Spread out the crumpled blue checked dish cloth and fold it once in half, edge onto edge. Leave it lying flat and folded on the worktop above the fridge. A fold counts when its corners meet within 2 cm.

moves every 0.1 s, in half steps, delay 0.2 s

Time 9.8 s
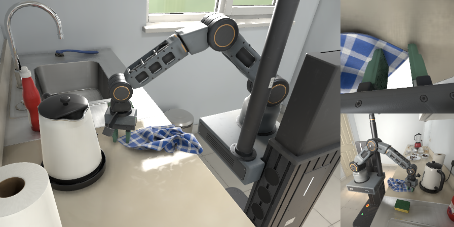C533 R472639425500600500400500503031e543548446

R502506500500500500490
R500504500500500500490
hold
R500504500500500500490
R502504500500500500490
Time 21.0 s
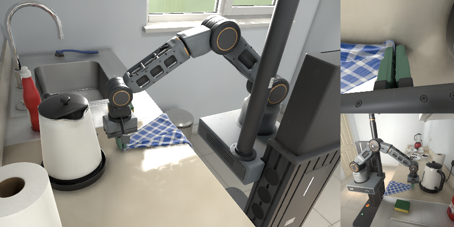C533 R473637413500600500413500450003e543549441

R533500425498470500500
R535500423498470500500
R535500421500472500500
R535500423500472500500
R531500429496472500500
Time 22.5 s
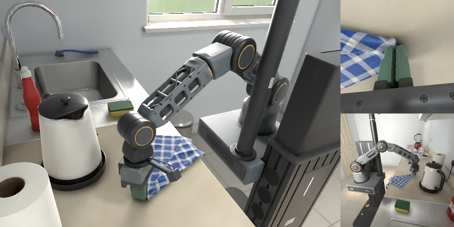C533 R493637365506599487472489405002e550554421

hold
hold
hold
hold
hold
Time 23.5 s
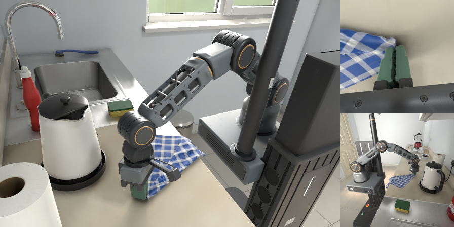C533 R493637365506599487471489405002e550554421

R500500500500500500525
hold
hold
hold
hold
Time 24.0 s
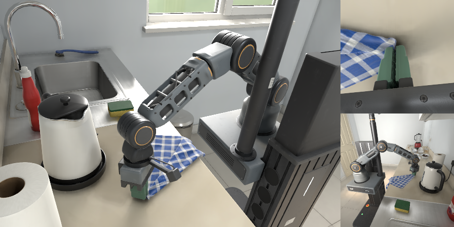C533 R493637365506599487471489405002e550554421

hold
hold
hold
R500482502
R500450502
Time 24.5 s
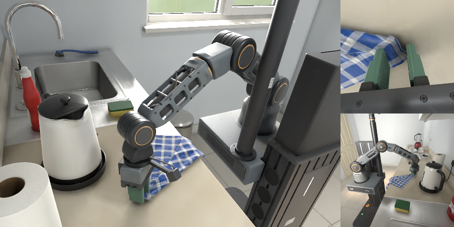C533 R493637365506599487471489405027e550554421

R499438510502518500500
R500454524506552499500
R501472534508578497532
R500482540508590497500
R500488542510592497500
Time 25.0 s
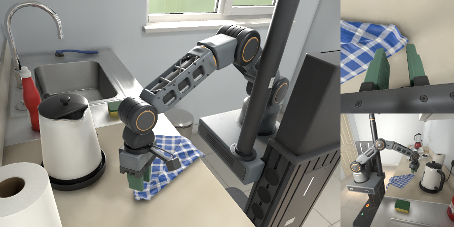C533 R493627368504599488455491411027e553549424

R502490542510594497500
R502492542510596497500
R502494542510596497500
R502498542508596497500
R502502540504598498500
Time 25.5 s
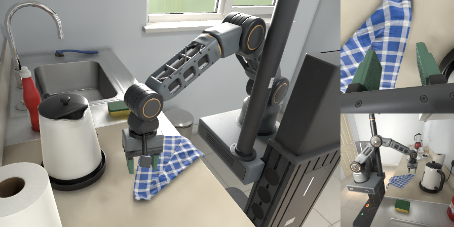C533 R494623379500600495403499476057e556543429

R502506538502596500500
R501510534502594500500
R501514534500592500500
R503516534500594500500
R503516534500596500500
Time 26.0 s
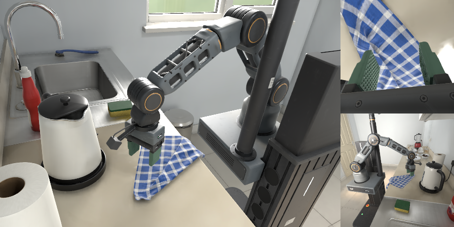C533 R494624389500600500420500560059e557540433

R501516534500596500500
R500514526500576500500
R501506514500538500500
hold
hold
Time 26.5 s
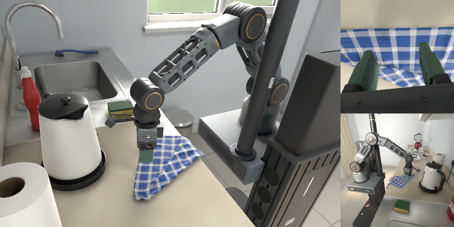C533 R494629398500600500491500600059e557538437

R500500500
R500512498500500500500
R500532496500504500500
R500548496500506500500
R498550496500508500500
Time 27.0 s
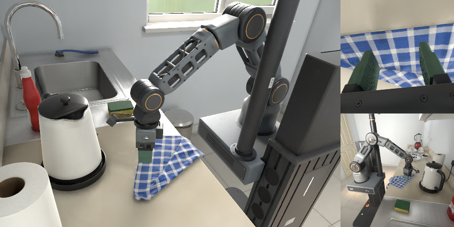C533 R494631398500600500496500600059e557538437

R500538496500506500500
R500522498
R502514500
R502512500
R502508500
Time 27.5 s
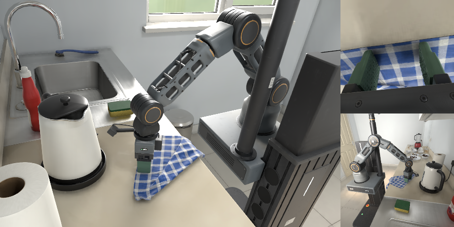C533 R494639397499600500501500600059e554542434

hold
R511506507500492498500
R530506521500476498500
R545506532500466500500
R551506539500462500500
R551506537502462498500
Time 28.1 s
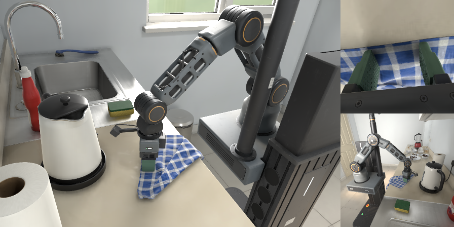C533 R498639400499600500489500599059e555540435

R549506537502462498500
R549506537500460498500
R549506537500462498500
R549506535502462498500
R549506535502462498500
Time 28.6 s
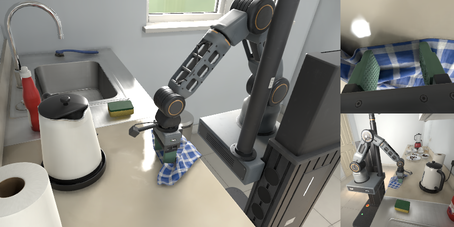C533 R510639409499600499456500590059e563533441

R549506537502462498500
R549506539502462498500
R539504530502468498500
R521506516
hold
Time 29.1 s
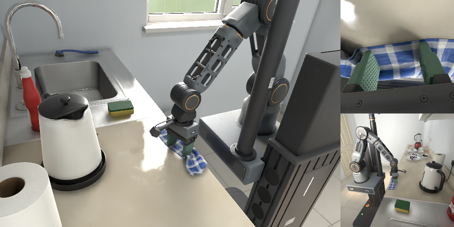C533 R522639418500600499428500570059e571528446

hold
hold
hold
hold
hold
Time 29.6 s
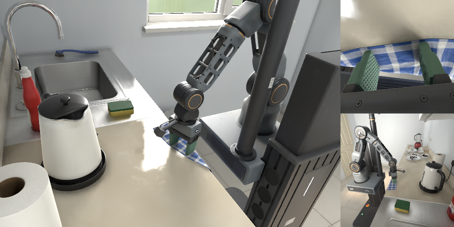C533 R523639419500600500426500567059e573527447

hold
hold
hold
hold
hold
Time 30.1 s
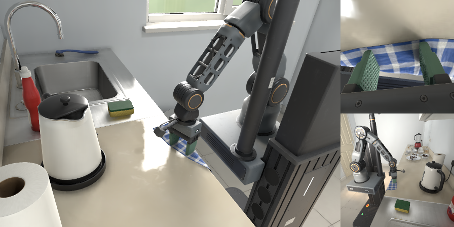C533 R523639419500600500426500567059e573527447

hold
hold
hold
hold
hold
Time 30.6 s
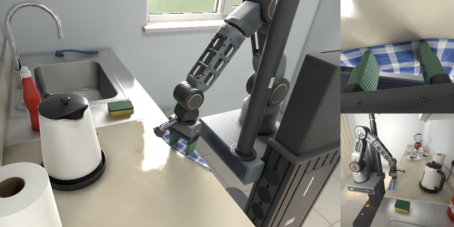C533 R523639419500600500426500567059e573527447

hold
hold
hold
hold
hold
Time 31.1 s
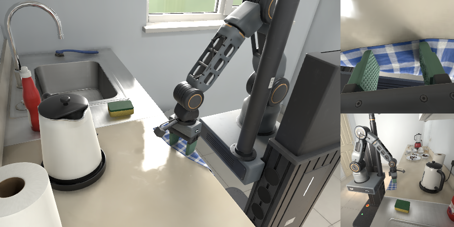C533 R523639419500600500426500567059e573527447

hold
hold
hold
hold
hold
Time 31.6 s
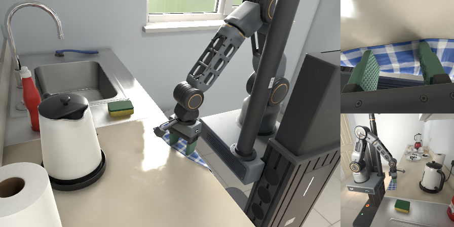C533 R523639419500600500426500567059e573527447

hold
hold
hold
hold
R496506504500502500500
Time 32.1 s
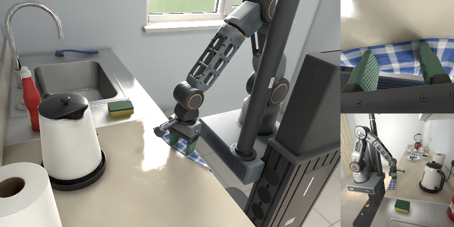C533 R523639419500600500426500567059e573527447

R476506504500510500500
R455506506502518498500
R445506505502520498500
R445506505502522500500
R449506503500522500500
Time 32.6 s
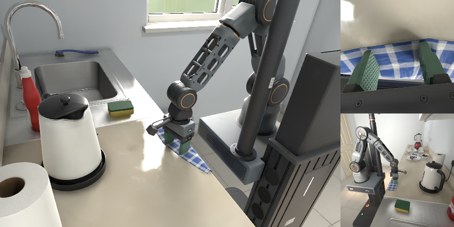C533 R517639419500600500432500573059e570528447

R447506503500520500500
R444506501502520500500
R440506496500518500500
R438506492500514502500
R435506488497510506500
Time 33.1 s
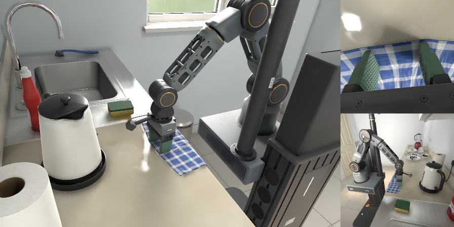C533 R503639419500600500447500585060e561533445

R433506482497508506500
R432506480497508508500
R434506478495506510500
R436506478493504513500
R438506476492502517500
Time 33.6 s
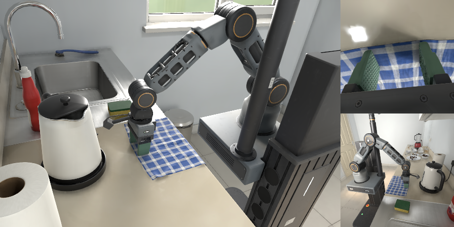C533 R486639415495600497455500589059e552539443

R438506474492502519500
R436506472490500521500
R446506477492500519500
R471508487495500512500
hold
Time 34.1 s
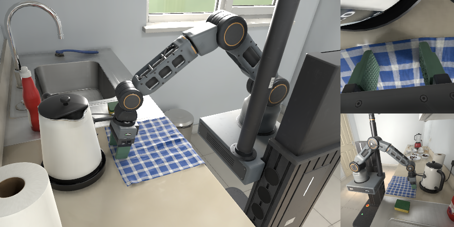C533 R470638408480598490456500590059e547545441

R498510500
hold
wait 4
R506472499
R515446491502500498490
R524444462505500492472
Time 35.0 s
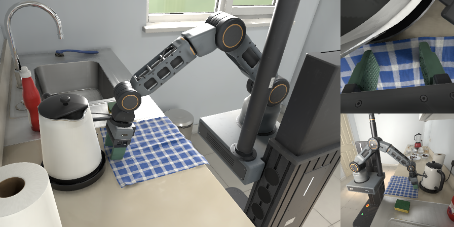C533 R468638407477597489456500590059e546546441

R531466431508502483500
R533482409510504479500
R535488405512502479500
R534506411510502481500
R527526422508502483500
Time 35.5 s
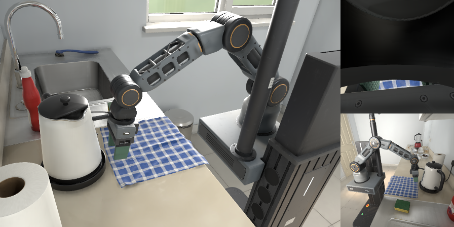C533 R474627394488599494458500591049e549546435

R516522453505502488500
R505508484
hold
R500500502
R500504500
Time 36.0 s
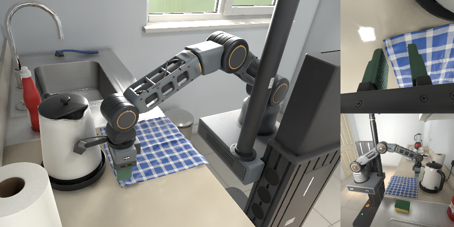C533 R480630378500600501459499591031e546556425

R500518502
R500536502498500502500
R502544502
R502542500
R502526500
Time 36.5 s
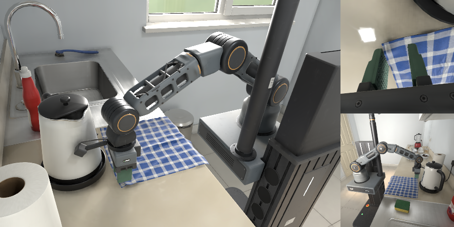C533 R480634379500600500459500591031e546557425

hold
hold
R502506500500500498490
R502506500500500498490
R502506502500500500490
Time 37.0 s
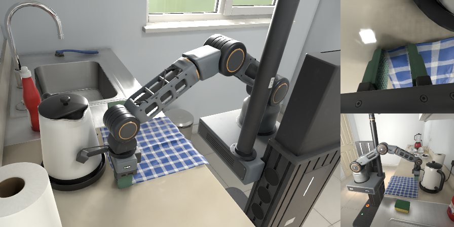C533 R480639379499600499459500591031e545558424

hold
R502504500
R500504500500500500490
R500504500500500500490
R500506500500500500490
hold
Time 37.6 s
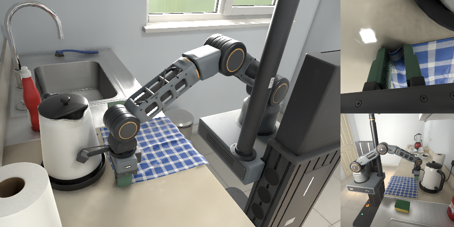C533 R480639379499600499459501591021e545558424

R500504500502500500493
hold
R500504500500500500497
hold
hold
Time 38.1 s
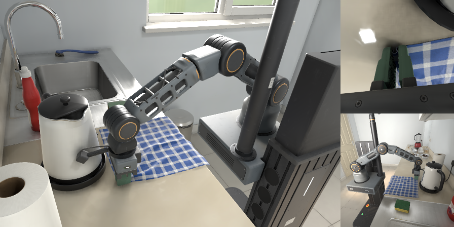C533 R480639379499600500459500591008e545558424

R514476517500494500500
R529450535500488498500
R536432542500486500500
R538432542502484500500
R536434540502484498500
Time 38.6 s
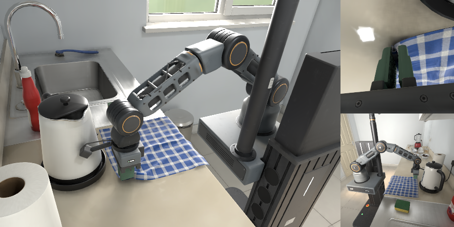C533 R483634382500600499455501589008e548552427

R536436542500486498500
R540442540500486498500
R547448536500484498500
R555464531498480498500
R564482528496474498500
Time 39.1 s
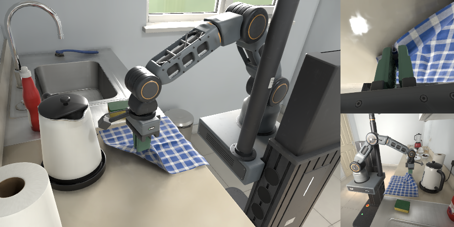C533 R493617393500600499443500582008e559537436

R572498523494470497500
R577510517494470497500
R573522511494472497500
R566532502492474497500
R557544489492478497500
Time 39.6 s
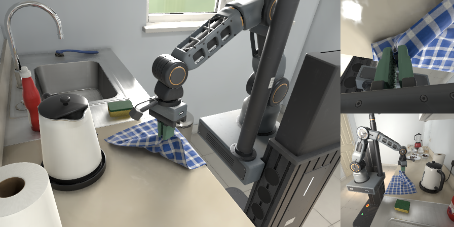C533 R511613400502600496425504566008e573527445

R548554480492482497500
R541562474490484497500
R537566473490486497500
R528560482494492497500
R517550494
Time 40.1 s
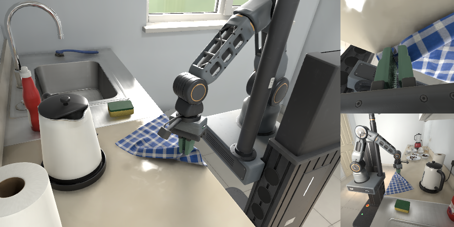C533 R526626397505599489414510549008e576526444

R508528501
R502510500
hold
hold
hold
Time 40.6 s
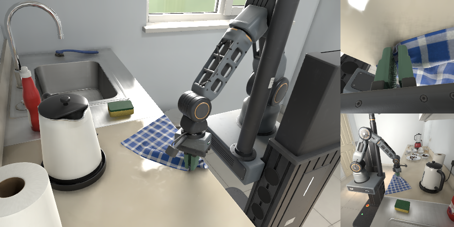C533 R530636394507599486412512546007e573528440

R486498479494508495500
R470498457489520489500
R460498450487526487500
R458498452487526489500
R458498458493524491500
R453500462499524494500
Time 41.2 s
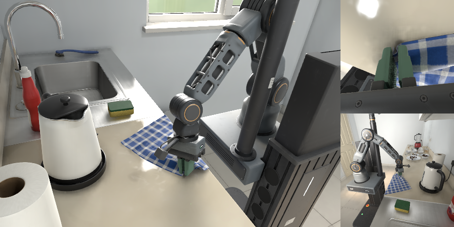C533 R524636387511597479419521555008e568532437

R446500471506526497500
R442502479512528501500
R439504482514526501500
R441504486516524501500
R443502491516522503500
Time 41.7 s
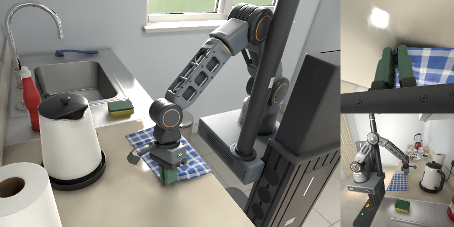C533 R511636378510597478435523573008e560539431

R444502493516520505500
R446502495514518505500
R446502495513516507500
R448502497513514507500
R452502498514512505500
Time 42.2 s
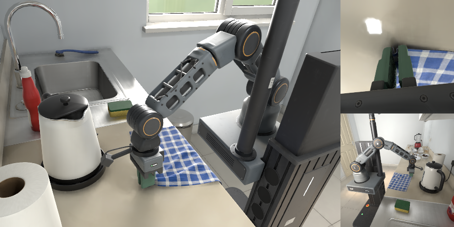C533 R495637375505599491451510587008e552548426

R470502499
R490500501504502502500
hold
hold
hold
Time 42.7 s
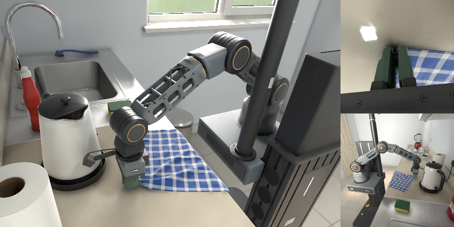C533 R486637375500600500459500591008e548556423

hold
R500500500
hold
hold
R500500500500500500520
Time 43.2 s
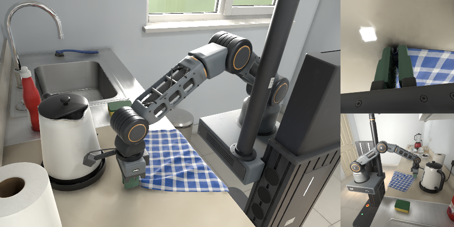C533 R486637375500600500458500591008e548556423

hold
hold
hold
hold
hold
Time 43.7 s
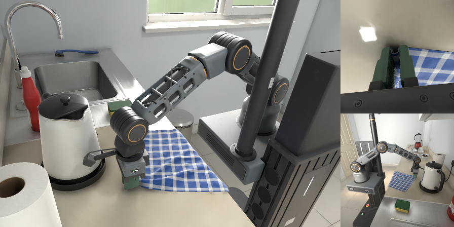C533 R486637375500600500458500591015e548556423

R500494500
R500464500
R502436504500502500532
R503438528500510500500
R503458555500520500500
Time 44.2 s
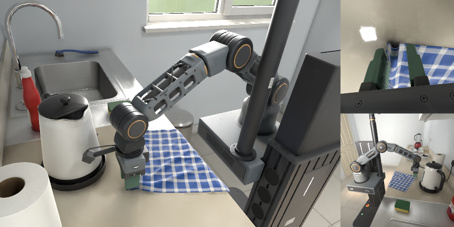C533 R486632375500600500459500591028e548555423

R503480581500528500500
R505496593500534500500
R505516593500534500500
R505530581500528500500
R502524548500516500500
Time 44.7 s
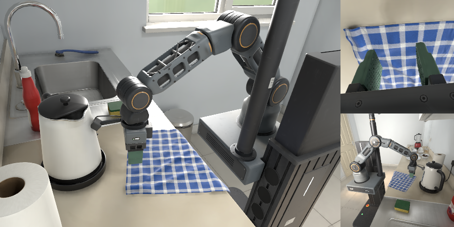C533 R487625393499600500481500598056e553543433

R501508516
hold
hold
R500502500
R502520502
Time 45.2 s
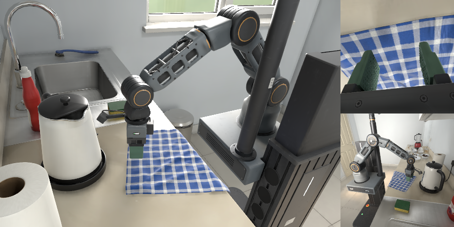C533 R487629402500600500491500600060e553541438

R504540502
R504550502
R504548502502500498500
R502532502
R502516502
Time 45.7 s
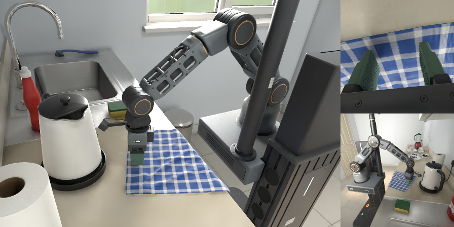C533 R488637402500600500490500600060e551543437

hold
R502510502
R502508502
R504506504502496498500
R514506523502488500500
R526506543500478500500
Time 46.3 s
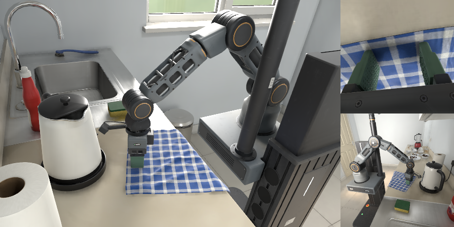C533 R488639402500600500490500600060e550544436

R533506551500474498500
R533506551502472498500
R533506553502472498500
R533506551502472498500
R522504542502476500500
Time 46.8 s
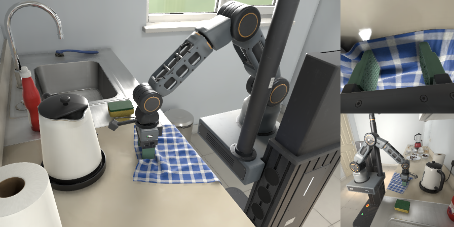C533 R494639413500600500470500595060e555539441

R509504529500480500500
R483506508500488502500
R461506490500496504500
R446506477497502506500
R442506471497504508500
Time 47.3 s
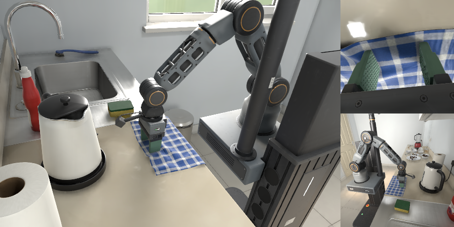C533 R495639420498600499454500589060e557535445

R444506471497502508500
R444506471495502512500
R444504471493502515500
R444504471492500519500
R444506473490500521500
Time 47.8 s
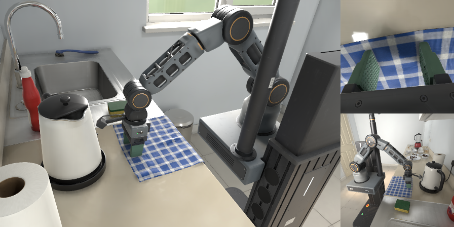C533 R481638412491600495457500590060e550542442

R450506475490500521500
R467506485495500514500
R487508493
hold
hold
